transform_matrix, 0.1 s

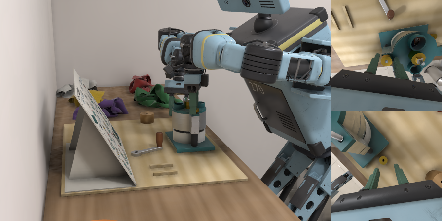R 396 -138 74, 21 27 -94, 78 -63 -1, 41. L 429 94 150, 0 0 -100, -51 -86 0, 39. Base. Camera 1023 1486 536, -33 -91 -25, -94 34 -1
right matrix: 0.591 0.779 0.211 0.396 0.730 -0.627 0.270 -0.138 0.342 -0.006 -0.940 0.074; gripper: 0.041
left matrix: 0.860 -0.511 0.000 0.429 -0.511 -0.860 0.004 0.094 -0.002 -0.003 -1.000 0.150; gripper: 0.039
base: 0.000 0.000 0.000

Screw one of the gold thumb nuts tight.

left matrix: 0.999 -0.048 -0.002 0.429 -0.048 -0.999 0.003 0.094 -0.002 -0.003 -1.000 0.150
base: 0.000 0.000 0.001
